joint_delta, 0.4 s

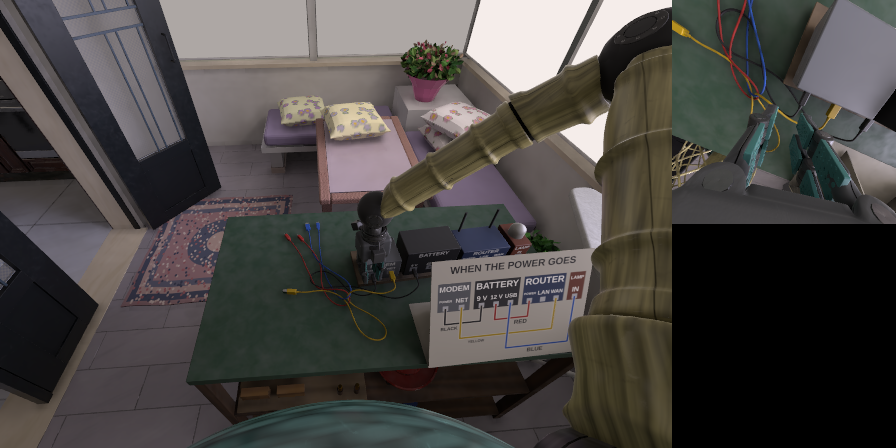R joints 117 36 31 117 96 45 -117, 617 -220 139, -4 -1 -100, 5 -100 1, 28. Torso joints 760. Base. Head -12 45. Camera 131 -17 851, 69 -15 -71, -21 -98 0

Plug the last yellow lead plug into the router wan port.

R488442483583127446713500 T499 B500500500
